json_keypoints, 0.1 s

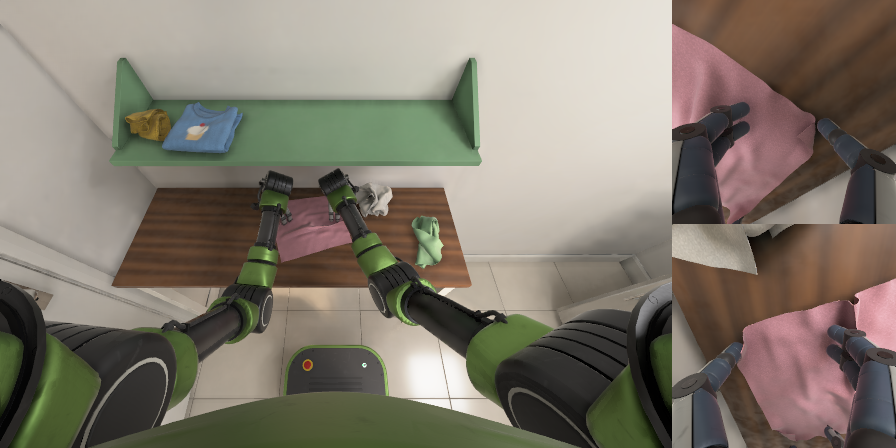R 666 7 825, 3 0 -100, -100 0 -3, 91, tips 0 -54 146, 12 55 147, -12 55 147. L 634 216 827, 0 0 -100, 77 64 0, 74, tips 0 46 145, 12 -45 146, -12 -45 146. Base. Camera 103 1 1614, 52 0 -85, 0 -100 0
{"right": {"points": [662.3, 7.3, 944.9, 722.0, 7.4, 826.9, 610.8, 7.3, 823.1], "thumb": [0.0, -53.6, 146.3], "index": [11.5, 54.5, 147.1], "middle": [-11.5, 54.9, 147.1]}, "left": {"points": [633.8, 216.3, 946.8, 669.9, 246.2, 826.7, 597.6, 186.0, 826.9], "thumb": [0.0, 46.1, 145.1], "index": [11.5, -44.8, 146.5], "middle": [-11.5, -45.4, 146.0]}, "base": [0.0, 0.0, 0.000]}

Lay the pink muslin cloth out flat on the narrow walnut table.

{"right": {"points": [664.5, 7.7, 948.2, 731.3, 7.8, 830.5, 606.3, 7.7, 826.1], "thumb": [0.0, -61.7, 145.7], "index": [11.5, 60.4, 147.0], "middle": [-11.5, 60.8, 147.0]}, "left": {"points": [634.9, 216.5, 950.9, 670.7, 246.4, 830.7, 598.4, 186.2, 831.0], "thumb": [0.0, 45.9, 145.1], "index": [11.5, -44.9, 146.5], "middle": [-11.5, -45.0, 146.0]}}
